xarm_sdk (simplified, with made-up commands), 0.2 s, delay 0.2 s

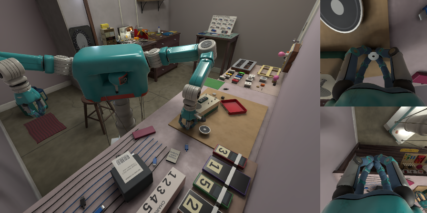R 369 -318 177, 0 1 -100, 3 100 1, 5, tips 0 -9 124, 9 0 124, 0 9 123, -9 0 123. L 437 376 20, 1 -1 -100, 95 -30 1, 18, tips 0 15 122, 16 0 122, 0 -16 122, -15 0 122. Base. Camera 984 138 598, -79 13 -60, 18 98 -2
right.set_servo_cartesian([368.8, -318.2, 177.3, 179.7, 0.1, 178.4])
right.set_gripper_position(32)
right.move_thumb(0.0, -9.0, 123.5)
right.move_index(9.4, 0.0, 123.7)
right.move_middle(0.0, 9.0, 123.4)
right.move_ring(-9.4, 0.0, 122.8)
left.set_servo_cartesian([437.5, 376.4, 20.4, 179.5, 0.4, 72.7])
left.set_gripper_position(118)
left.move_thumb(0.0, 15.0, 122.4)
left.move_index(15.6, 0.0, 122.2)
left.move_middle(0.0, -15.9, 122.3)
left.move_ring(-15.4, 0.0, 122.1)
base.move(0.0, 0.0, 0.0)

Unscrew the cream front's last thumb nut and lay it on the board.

right.set_servo_cartesian([368.6, -318.1, 177.3, 179.7, 0.0, 178.5])
right.set_gripper_position(27)
right.move_thumb(0.0, -8.8, 123.4)
right.move_index(9.8, 0.0, 123.4)
right.move_middle(0.0, 9.2, 122.7)
right.move_ring(-9.1, 0.0, 122.6)
left.set_servo_cartesian([437.3, 376.8, 18.8, 179.5, 0.3, 73.0])
left.set_gripper_position(142)
left.move_thumb(0.0, 17.4, 122.4)
left.move_index(18.2, 0.0, 122.1)
left.move_middle(0.0, -18.1, 122.2)
left.move_ring(-17.6, 0.0, 122.2)
base.move(-0.1, 0.0, 0.0)
